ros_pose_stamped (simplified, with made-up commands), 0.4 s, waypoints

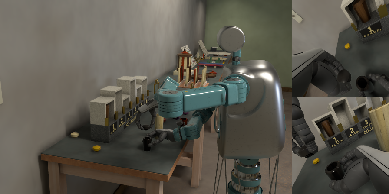R 470 200 26, 60 71 -37, 77 -64 0, 33, tips 16 22 124, 22 70 125, 4 70 125. L 471 225 122, 0 0 -100, -85 -53 0, 31, tips 16 -23 124, 21 -70 125, 4 -69 125. Base. Camera 42 1526 612, 31 -92 -25, -95 -32 1
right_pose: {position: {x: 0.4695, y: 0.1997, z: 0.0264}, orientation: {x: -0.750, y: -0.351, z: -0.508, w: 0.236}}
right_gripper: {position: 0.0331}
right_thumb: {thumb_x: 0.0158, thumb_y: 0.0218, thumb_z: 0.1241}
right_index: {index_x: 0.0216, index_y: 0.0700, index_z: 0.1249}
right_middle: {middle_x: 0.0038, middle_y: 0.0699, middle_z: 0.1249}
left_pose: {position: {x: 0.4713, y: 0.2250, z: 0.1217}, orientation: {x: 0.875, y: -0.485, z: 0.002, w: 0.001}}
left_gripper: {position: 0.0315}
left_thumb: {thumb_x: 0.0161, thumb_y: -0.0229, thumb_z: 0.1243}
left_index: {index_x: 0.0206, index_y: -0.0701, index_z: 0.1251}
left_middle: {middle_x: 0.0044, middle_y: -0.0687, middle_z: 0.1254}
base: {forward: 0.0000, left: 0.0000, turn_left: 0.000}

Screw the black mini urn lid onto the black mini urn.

right_pose: {position: {x: 0.4694, y: 0.1995, z: 0.0260}, orientation: {x: -0.750, y: -0.351, z: -0.508, w: 0.236}}
right_gripper: {position: 0.0183}
right_thumb: {thumb_x: 0.0163, thumb_y: 0.0371, thumb_z: 0.1204}
right_index: {index_x: 0.0207, index_y: 0.0617, index_z: 0.1232}
right_middle: {middle_x: 0.0041, middle_y: 0.0634, middle_z: 0.1233}
left_pose: {position: {x: 0.4695, y: 0.2176, z: 0.1170}, orientation: {x: 0.938, y: -0.346, z: -0.001, w: 0.002}}
left_gripper: {position: 0.0162}
left_thumb: {thumb_x: 0.0162, thumb_y: -0.0339, thumb_z: 0.1223}
left_index: {index_x: 0.0210, index_y: -0.0625, index_z: 0.1234}
left_middle: {middle_x: 0.0040, middle_y: -0.0653, middle_z: 0.1242}
base: {forward: 0.0000, left: 0.0002, turn_left: 0.000}
